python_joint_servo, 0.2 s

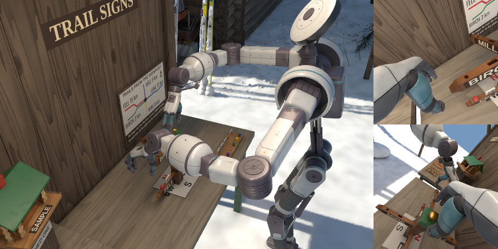R joints 94 8 -84 87 92 -57 -14, 597 303 380, 0 2 -100, -1 100 2, 80, tips 21 11 153, 30 113 155, 6 109 154. L joints 28 80 -24 103 65 -52 23, 628 563 284, 0 1 -100, -100 -1 0, 74, tips 21 -11 153, 30 -105 154, 6 -105 155. Torso joints 552. Base. Camera -112 1559 1347, 38 -74 -56, -90 -43 -3
right.servo_j([1.637, 0.138, -1.472, 1.513, 1.604, -0.992, -0.253])
right.gripper.move(0.080)
right.move_thumb(0.021, 0.011, 0.153)
right.move_index(0.030, 0.113, 0.155)
right.move_middle(0.006, 0.109, 0.154)
left.servo_j([0.497, 1.388, -0.417, 1.804, 1.131, -0.902, 0.401])
left.gripper.move(0.074)
left.move_thumb(0.021, -0.011, 0.153)
left.move_index(0.030, -0.105, 0.154)
left.move_middle(0.006, -0.105, 0.155)
torso.move(0.552)
base.move(0.000, 0.000, 0.000)

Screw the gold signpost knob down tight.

right.servo_j([1.631, 0.140, -1.475, 1.516, 1.599, -0.988, -0.254])
right.gripper.move(0.060)
right.move_thumb(0.021, 0.022, 0.153)
right.move_index(0.030, 0.102, 0.155)
right.move_middle(0.006, 0.098, 0.154)
left.move_thumb(0.021, -0.010, 0.153)
